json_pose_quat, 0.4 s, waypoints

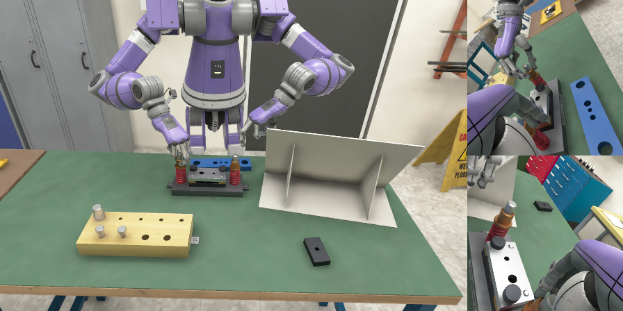R 429 -159 106, 2 2 -100, 82 58 3, 17, tips 15 31 125, 24 63 126, 6 63 125, -10 44 55. L 396 91 140, 0 0 -100, -17 99 0, 95, tips 15 8 124, 24 -101 125, 6 -104 125, -10 -41 66. Base. Camera 1221 -140 632, -82 15 -55, 16 99 3
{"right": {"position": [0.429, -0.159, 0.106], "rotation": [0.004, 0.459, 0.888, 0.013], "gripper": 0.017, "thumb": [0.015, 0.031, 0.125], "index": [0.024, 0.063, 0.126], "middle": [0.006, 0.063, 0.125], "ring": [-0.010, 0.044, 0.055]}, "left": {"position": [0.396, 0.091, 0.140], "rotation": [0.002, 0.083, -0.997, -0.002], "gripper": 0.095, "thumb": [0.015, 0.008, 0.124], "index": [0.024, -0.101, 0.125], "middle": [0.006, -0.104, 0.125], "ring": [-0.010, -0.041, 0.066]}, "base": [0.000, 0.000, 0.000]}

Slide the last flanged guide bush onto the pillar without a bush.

{"right": {"position": [0.428, -0.160, 0.142], "gripper": 0.023, "thumb": [0.015, 0.027, 0.125], "index": [0.024, 0.067, 0.126], "middle": [0.007, 0.067, 0.126]}, "left": {"position": [0.378, 0.056, 0.131], "rotation": [-0.001, 0.237, -0.972, -0.001], "gripper": 0.078, "thumb": [0.015, 0.000, 0.125], "index": [0.024, -0.092, 0.125], "middle": [0.006, -0.093, 0.125]}}
